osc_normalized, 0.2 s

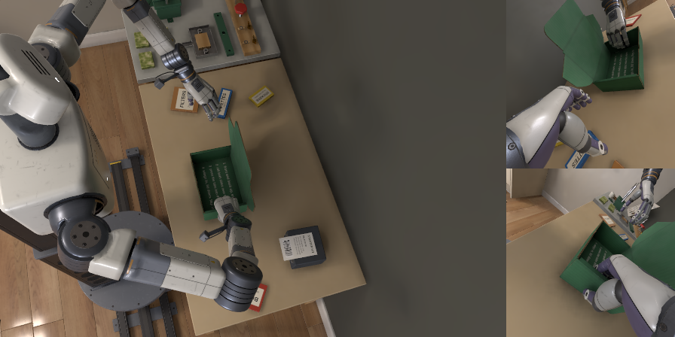R 413 -100 817, 0 8 -100, 3 100 8, 3, tips 16 40 122, 21 58 125, 4 58 125, -12 58 120, -27 59 109. L 460 266 907, 4 -8 -100, -52 85 -9, 84, tips 15 3 125, 21 -96 126, 4 -96 125, -12 -97 121, -27 -95 107. Base. Camera 258 -514 2268, 20 34 -92, 94 -35 8

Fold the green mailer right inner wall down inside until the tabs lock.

[0.051, -0.008, -0.022, -0.003, -0.011, 0.008, 1.00, 0.000, 0.000, 0.000, 0.000, 0.000, 0.000, 0.000, 0.000, 0.000, 0.000, 0.000, 0.000, 0.000, 0.000, 0.000, 0.019, 0.022, 0.000, 0.000, 0.000, 0.000, -0.73, 0.000, 0.000, 0.000, 0.000, 0.000, 0.000, 0.000, 0.000, 0.000, 0.000, 0.000, 0.000, 0.000, 0.000, 0.000, 0.000, 0.000, 0.000]
